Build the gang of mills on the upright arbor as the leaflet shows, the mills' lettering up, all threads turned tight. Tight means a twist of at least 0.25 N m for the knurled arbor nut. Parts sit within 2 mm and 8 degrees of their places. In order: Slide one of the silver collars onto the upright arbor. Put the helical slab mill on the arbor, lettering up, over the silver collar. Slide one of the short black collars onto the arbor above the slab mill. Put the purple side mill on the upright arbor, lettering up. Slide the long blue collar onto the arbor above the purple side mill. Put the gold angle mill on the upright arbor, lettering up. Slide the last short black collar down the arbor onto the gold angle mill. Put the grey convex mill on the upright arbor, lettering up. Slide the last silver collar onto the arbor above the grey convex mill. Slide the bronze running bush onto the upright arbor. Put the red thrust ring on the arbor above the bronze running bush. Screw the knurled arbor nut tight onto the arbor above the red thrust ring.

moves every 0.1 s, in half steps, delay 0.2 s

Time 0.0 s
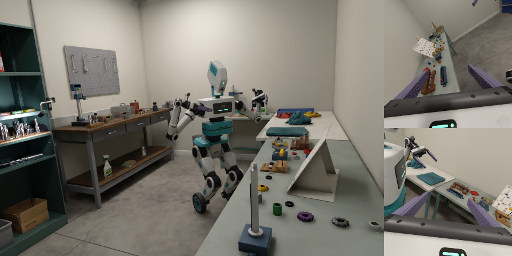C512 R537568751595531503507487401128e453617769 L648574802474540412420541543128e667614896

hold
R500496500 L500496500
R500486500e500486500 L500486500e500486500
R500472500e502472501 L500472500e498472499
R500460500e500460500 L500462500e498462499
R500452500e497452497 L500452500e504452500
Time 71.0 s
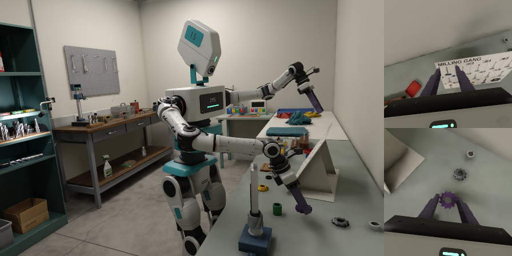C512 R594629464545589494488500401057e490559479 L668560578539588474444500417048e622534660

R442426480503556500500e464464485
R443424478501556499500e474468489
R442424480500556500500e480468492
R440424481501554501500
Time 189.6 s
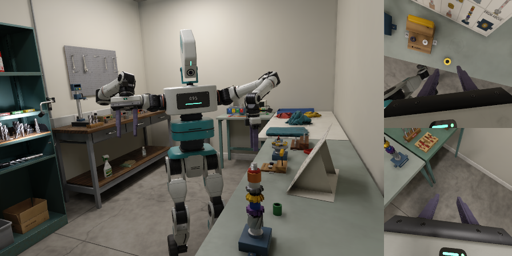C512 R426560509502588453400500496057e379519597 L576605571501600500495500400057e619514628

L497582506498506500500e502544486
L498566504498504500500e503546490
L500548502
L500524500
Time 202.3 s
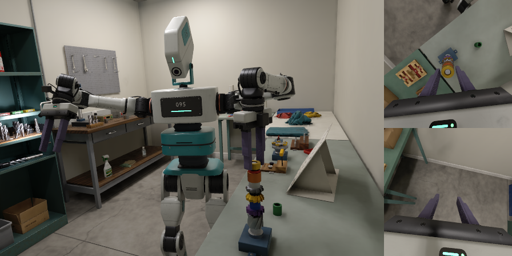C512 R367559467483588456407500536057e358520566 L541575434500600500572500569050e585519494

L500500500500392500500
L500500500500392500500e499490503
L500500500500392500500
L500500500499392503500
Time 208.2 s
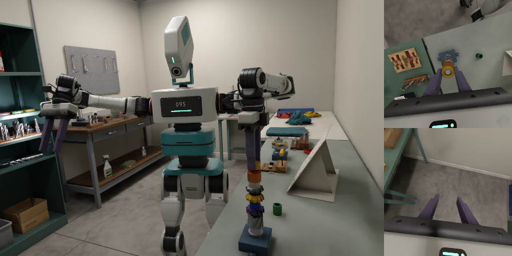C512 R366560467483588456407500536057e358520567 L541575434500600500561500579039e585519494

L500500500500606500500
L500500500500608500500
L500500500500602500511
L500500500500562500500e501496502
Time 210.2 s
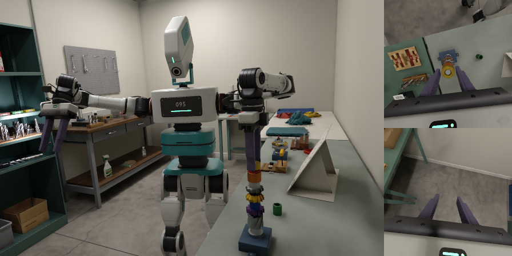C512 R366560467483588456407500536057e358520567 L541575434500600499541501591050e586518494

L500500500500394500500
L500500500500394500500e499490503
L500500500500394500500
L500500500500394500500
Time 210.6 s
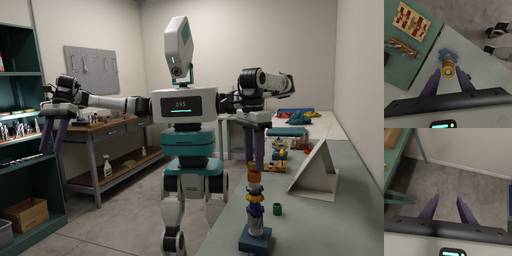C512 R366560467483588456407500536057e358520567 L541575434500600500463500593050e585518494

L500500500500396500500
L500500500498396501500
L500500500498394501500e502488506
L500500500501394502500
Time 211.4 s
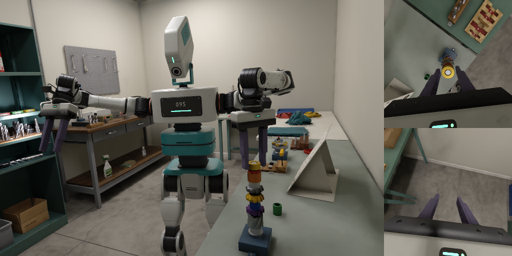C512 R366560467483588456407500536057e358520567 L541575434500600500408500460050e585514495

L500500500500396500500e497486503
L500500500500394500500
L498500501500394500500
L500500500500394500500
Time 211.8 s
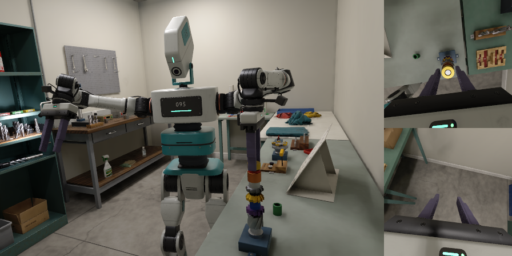C512 R367559467483588456407500536057e358520567 L541575434500600500465500406050e585512496

L500500500500402500500
L500500500501440502500
L500500500501478502500
L500500500500496500500
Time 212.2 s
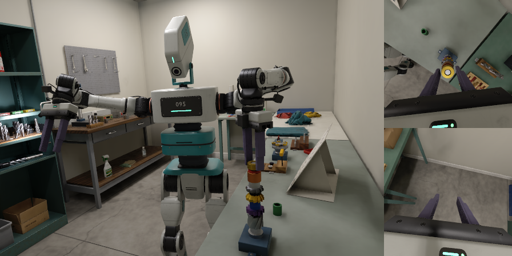C512 R367560467483588456407500536057e358520567 L541575434500600500541499409050e584511496

L500500500500500500460
L500500500500502500460
L500500500500502500460
hold
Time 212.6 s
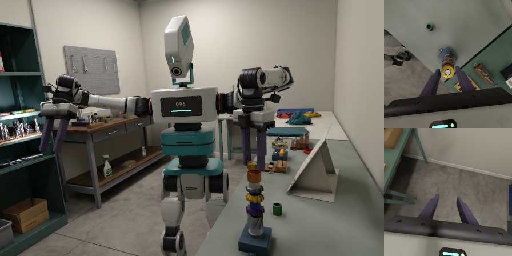C512 R367560467483588456407500536057e358520567 L541575434500600500550500413050e584511496

L500500500500500500460
L502500499500500500490
L502500499500500500490
L502500499500500500490
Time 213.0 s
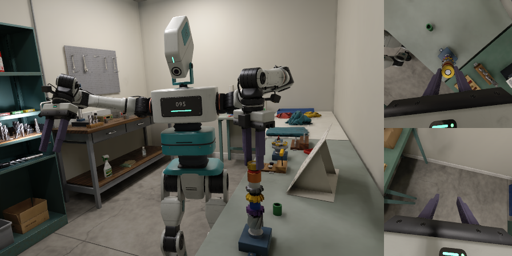C512 R366560467483588456407500536057e358520567 L541575434500600500549500413039e584511496

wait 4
L502500499499544498500
L502500499499588498500
L502500499500604500500e502506499
L502500499500606500500
L502500499499606498500
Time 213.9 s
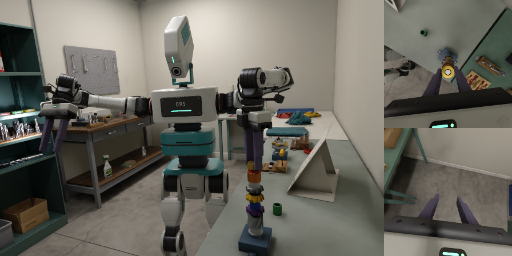C512 R366560467483588456407500536057e358520567 L541575434500600500519500402039e584512496

L502500499499606498500
L502500499500606500500
L502500499500606500500e499502498
L502500499499606498500
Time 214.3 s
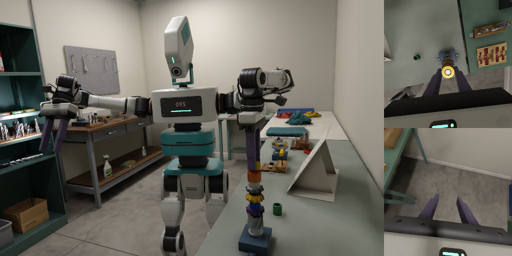C512 R366560467483588456407500536057e358520567 L541575434500600500442500418039e585514495

L502500499500606500500
L502500499500606500500
L502500499500604500500
L499502498500604500500
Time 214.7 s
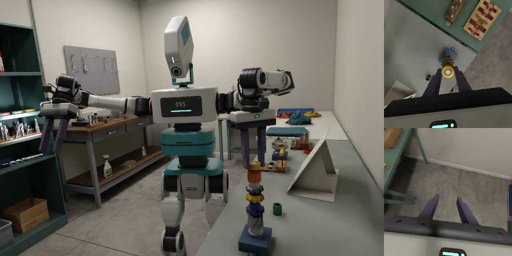C512 R366560467483588456407500536057e358520567 L541575434500600500401500485039e585515495

L499502498498606501500e502502499
L500502500498606501500
L500502500500606500500
L500502500499606498500
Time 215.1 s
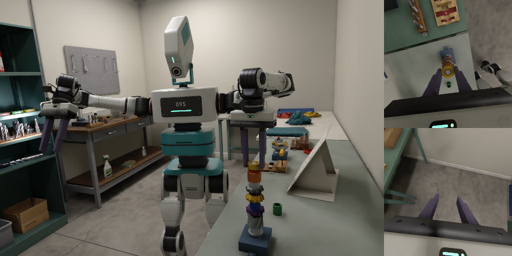C512 R367559467483588456407500536057e358520567 L541575434500600500420500560039e585516495

L500502500499606498500
L500502500499606498500
L500502500500606500500e500502500
L500502500500606500500
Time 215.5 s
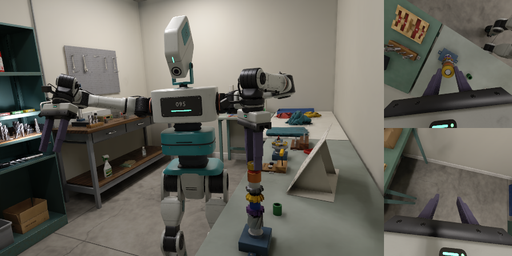C512 R367560467483588456407500536057e358520567 L541576434500600500488500599039e585518494

L500502500500606500500
L500502500500606500500
L500502500500606500500
L500502500500606500500
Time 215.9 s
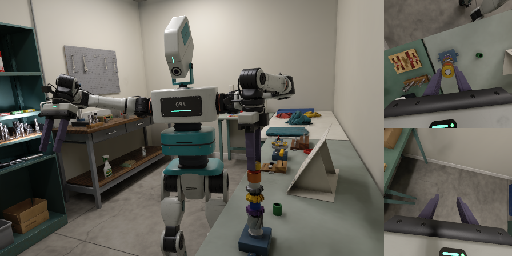C512 R366560467483588456407500536057e358520567 L541576434500600500563500578039e585519494

L500502500500606500500e501496502
L500502500500606500500
L500502500500598500510
L500500500500562500500
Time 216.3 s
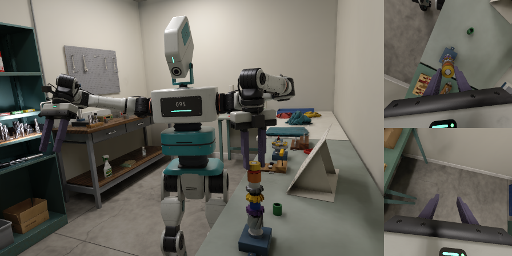C512 R366560467483588456407500536057e358520567 L541576434500600500600500509039e585520494

hold
hold
hold
L500500500
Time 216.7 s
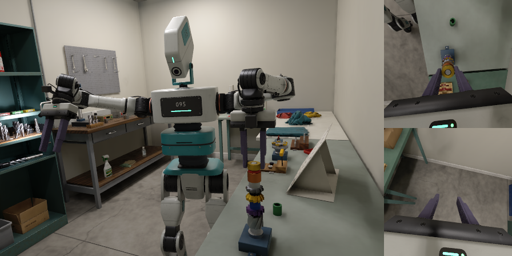C512 R367560467483588456407500536057e358520567 L541576434500600500593500462050e585520494

L500500500498492501500
L500500500498454501500
L500500500500414500500
L500500500500394500500
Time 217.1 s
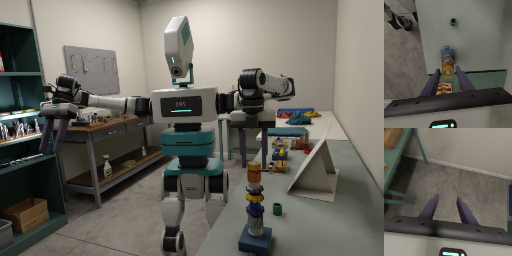C512 R367560467483588456407500536057e358520567 L541576434500600499595500469049e586520494

L499500498500390500500
L500500500501392502500
L500500500501392502500e498490501
L500500500500390500500
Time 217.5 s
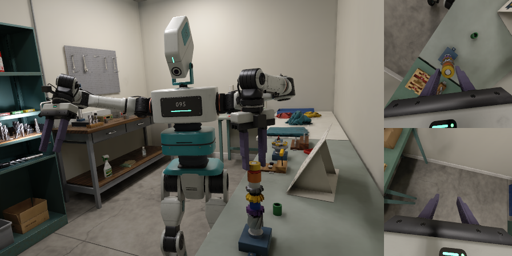C512 R366560467483588456407500536057e358520567 L541576434500600500589500546049e586520494

L498498501500390500500
L500500500500390500500
L502500499500390500500
L500500500500392500500e502490506
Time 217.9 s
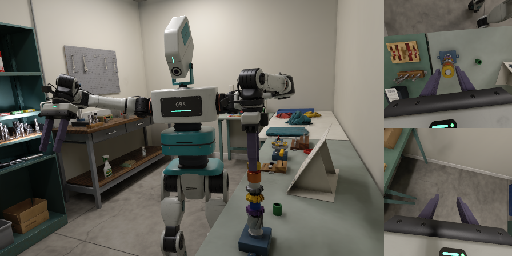C512 R366560467483588456407500536057e358520567 L541576434500600500526500596049e585519494

L500500500498392501500
L498500501498390501500
L500500500501390502500
L500500500501392502500
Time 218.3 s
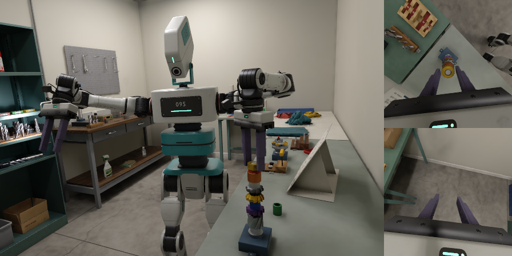C512 R366559467483588456407500536057e358520567 L541576434500600499447501585049e585517495

L500500500500392500500e499490503
L500500500500390500500
L500500500500390500500
L502500499500390500500
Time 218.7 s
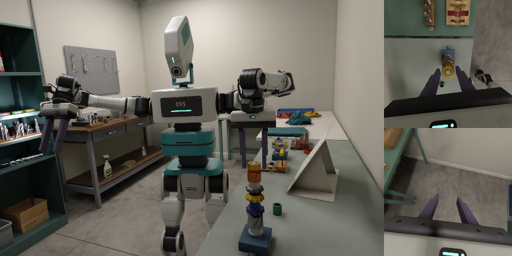C512 R367559467483588456407500536057e358520567 L541576434500600500402500518049e585516495

L500500500500390500500
L500500500500392500500e499490504
L500500500500392500500
L500500500500390500500
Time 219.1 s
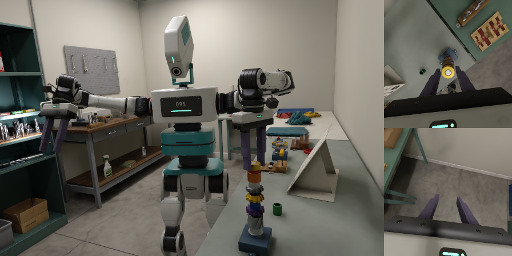C512 R367560467483588456407500536057e358520567 L541576434500600500421500439049e585515495

L500500500500390500500
L498500501500392500500e497486505
L498500501500398500500
L500498500500436500500
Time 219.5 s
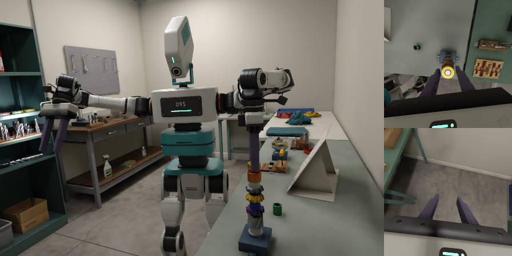C512 R367560467483588456407500536057e358520567 L541576434500600500491500400049e585513496

hold
hold
L500502500500500500460
L500502500500500500460
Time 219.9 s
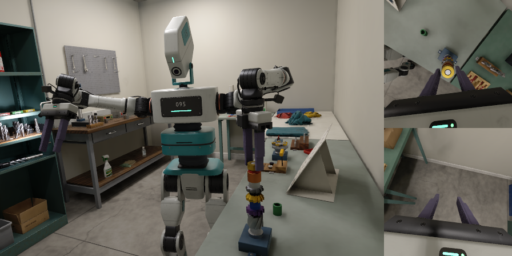C512 R367560467483588456407500536057e358520567 L541576434500600500530500404049e584511496

L500500500500500500460
L500500500500500500460
L500500500500500500490
L500500500500500500490
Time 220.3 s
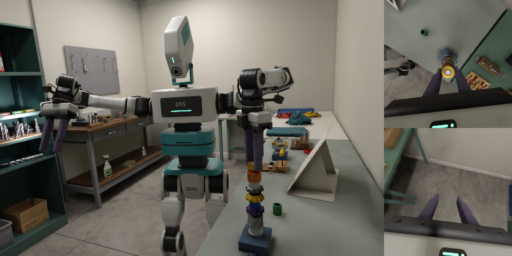C512 R367560467483588456407500536057e358520567 L541576434500600500530500405039e584511496

L500500500500500500490
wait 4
L500500500500544500500
L500500500500586500500
L500500500500600500500
L500500500500602500500
L500500500500602500500
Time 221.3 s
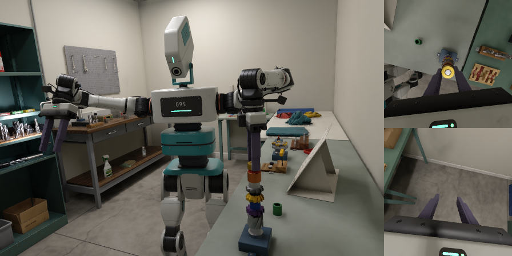C512 R367560467483588456407500536057e358520567 L541576434500600500489500401039e584512496

L500500500500602500500e500502500
L500500500500602500500
L500500500500602500500
L500500500500602500500
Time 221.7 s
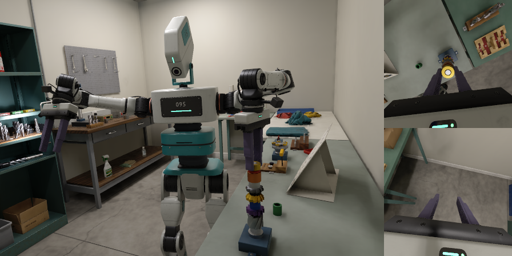C512 R366560467483588456407500536057e358520567 L541576434500600500422500437039e585514495

L500500500500602500500
L500500500500602500500
L500500500500602500500
L500500500500600500500e500500500
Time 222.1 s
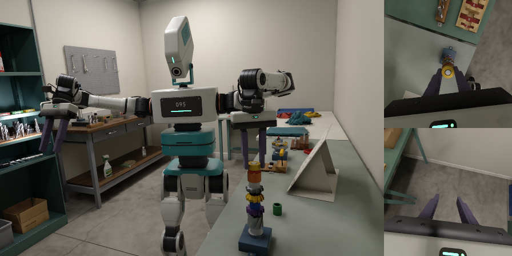C512 R367560467483588456407500536057e358520567 L541576434500600500400500509039e585516495

L500500500500600500500
L500500500500602500500
L500500500498602501500
L500500500498602501500
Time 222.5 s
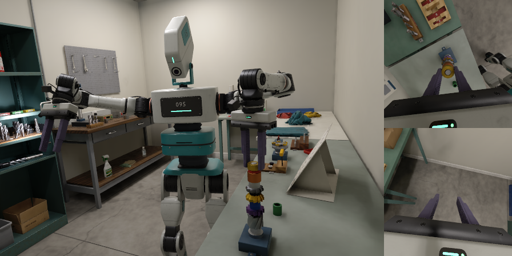C512 R367559467483588456407500536057e358520567 L541576434500600500434500576039e585517495

L500500500500602500500
L500500500498602501500e502502499
L500500500498602501500
L500500500498602501500
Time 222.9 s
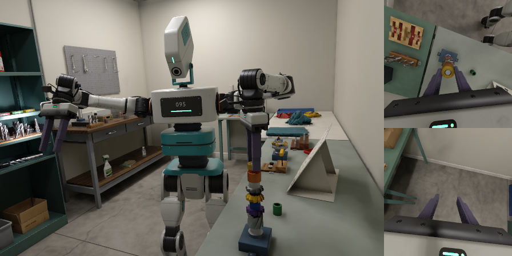C512 R367560467483588456407500536057e358520567 L541576434500600500506500600039e585519494

L500500500498602501500
L500500500498602501500
L500500500498602501500e503500501
L500500500498602501500
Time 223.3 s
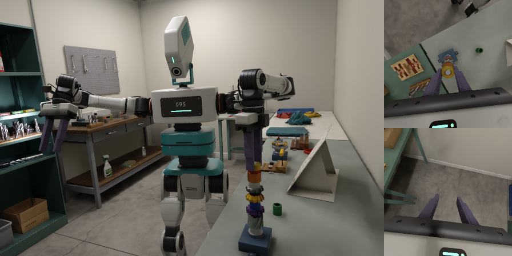C512 R366560467483588456407500536057e358520567 L541576434500600500574500567039e585520494

L500500500498602501500
L500500500500602500500
L500500500500594500511
L500500500500558500500
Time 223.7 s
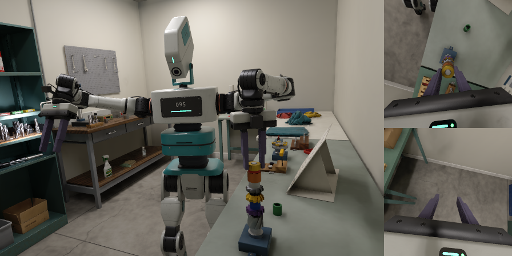C512 R366560467483588456407500536057e358520567 L541576434500600500600500496039e585520494

L500500500500522500500
hold
L500500500500492500500
L500500500500452500500
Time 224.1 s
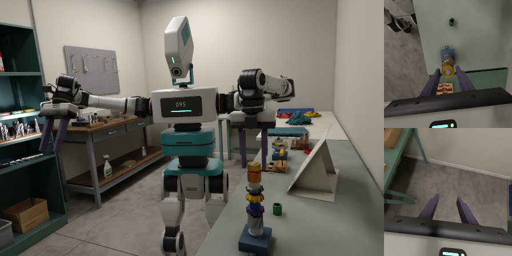C512 R367560467483588456407500536057e358520566 L541576434500600500592500461050e585521494

L500500500500412500500e501490504
L500500500498396501500
L500500500498392501500
L500500500500390500500
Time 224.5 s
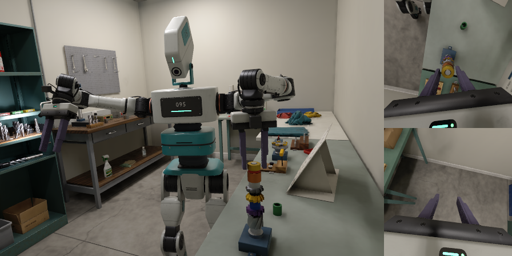C512 R367559467483588456407500536057e358520566 L541576434500600500600500504050e585520494

L500500500501392502500
L500500500501392502500
L500500500500390500500e499490503
L500500500500392500500
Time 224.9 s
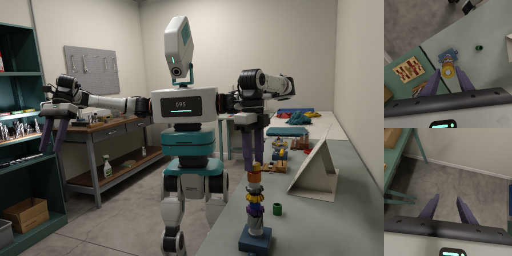C512 R366560467483588456407500536057e358520567 L541576434500600500565500576050e586520494

L500498500500392500500
L500500500500392500500
L500500500498392501500
L500500500498390501500e501488504
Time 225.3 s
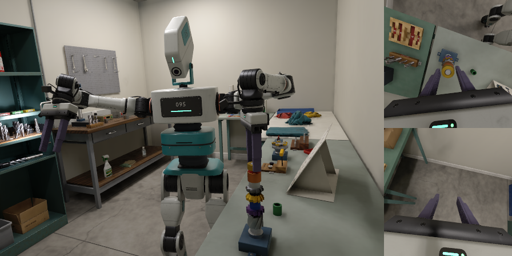C512 R366560467483588456407500536057e358520567 L541576434500600500488500599050e585518494

L500500500501390502500
L499500498501392502500
L500500500500392500500
L500500500500392500500
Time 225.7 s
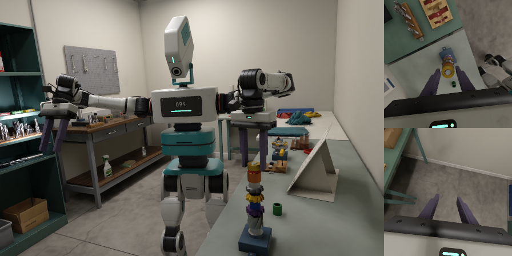C512 R366559467483588456407500536057e358520567 L541576434500600500419500558050e585516495

L500500500500392500500
L500500500500392500500e499488504
L500500500500392500500
L500498500500390500500
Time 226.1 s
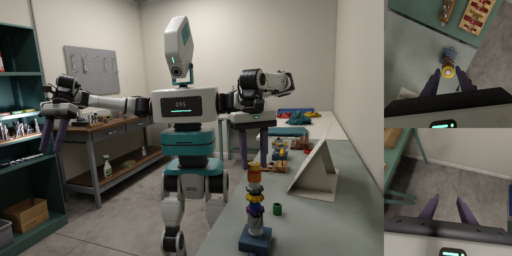C512 R367560467483588456407500536057e358520567 L541576434500600500402500480050e585516495

L500500500500390500500
L500500500500392500500
L500500500500400500500
L500500500500438500500
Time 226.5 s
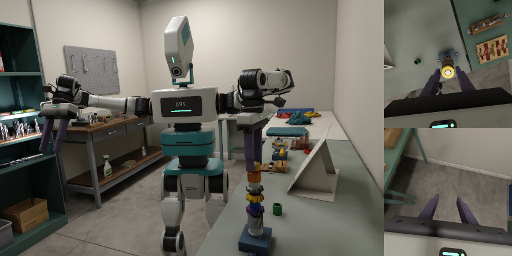C512 R367560467483588456407500536057e358520567 L541576434500600500449500414050e585514495

L500500500500478500500
hold
L500500500500500500460
L500500500500500500460
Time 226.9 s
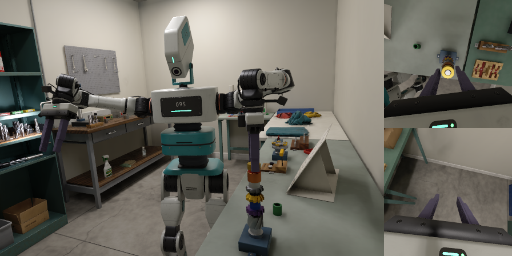C512 R366560467483588456407500536057e358520567 L541576434500600500485500401050e585513495

L500500500500500500460
L500500500500500500461
hold
hold
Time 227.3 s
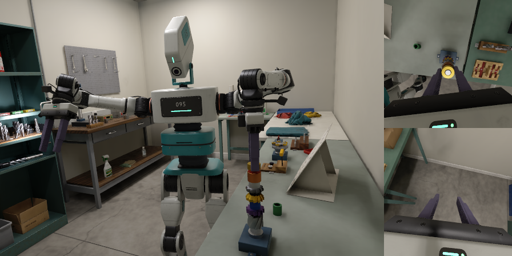C512 R366560467483588456407500536057e358520567 L541576434500600500485500401040e585513495

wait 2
L500500500500546500500e501496502
L500500500500592500500
L500500500500608500500
L500500500500608500500
L500500500500608500500
